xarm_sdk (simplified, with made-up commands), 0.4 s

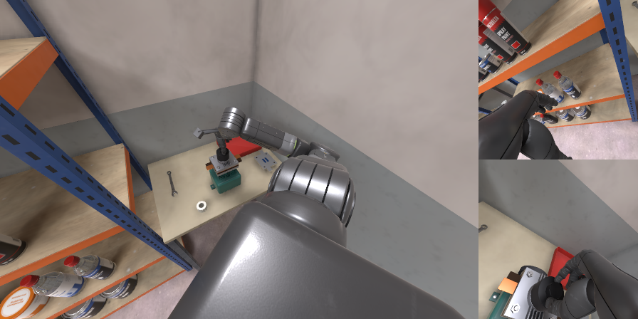R 355 -449 245, 0 0 -100, 80 -61 0, 15, tips 15 26 125, 15 67 126, 6 43 73, -9 40 66, -22 39 59. L 330 198 143, 0 0 -100, -100 8 0, 96, tips 15 12 123, 21 -106 124, 4 -106 125, -13 -107 122, -28 -104 102. Base. Head -58 47. Camera 32 -69 714, 36 -57 -74, -85 -53 0
right.set_servo_cartesian([354.8, -449.4, 245.4, 179.8, 0.0, 52.7])
right.set_gripper_position(129)
right.move_thumb(15.3, 25.7, 124.6)
right.move_index(15.5, 67.1, 125.9)
right.move_middle(6.2, 43.3, 73.4)
right.move_ring(-9.4, 40.2, 65.9)
right.move_little(-21.5, 39.2, 59.3)
left.set_servo_cartesian([329.5, 198.3, 142.5, -179.8, -0.1, -94.7])
left.set_gripper_position(850)
left.move_thumb(15.0, 12.0, 123.1)
left.move_index(21.1, -105.7, 124.2)
left.move_middle(4.0, -106.2, 125.3)
left.move_ring(-12.6, -106.9, 121.5)
left.move_little(-28.2, -104.4, 102.2)
base.move(0.0, 0.0, 0.0)
head.move(-58.1, 47.4)

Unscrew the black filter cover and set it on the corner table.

right.set_servo_cartesian([354.4, -449.7, 244.9, 180.0, 0.2, 61.8])
right.set_gripper_position(0)
right.move_thumb(16.6, 39.6, 121.9)
right.move_index(17.4, 52.3, 122.4)
right.move_middle(6.2, 43.5, 71.8)
right.move_ring(-10.4, 40.1, 64.4)
right.move_little(-21.4, 39.0, 57.7)
left.set_servo_cartesian([329.4, 198.1, 142.5, -179.9, -0.1, -94.7])
head.move(-58.0, 47.4)
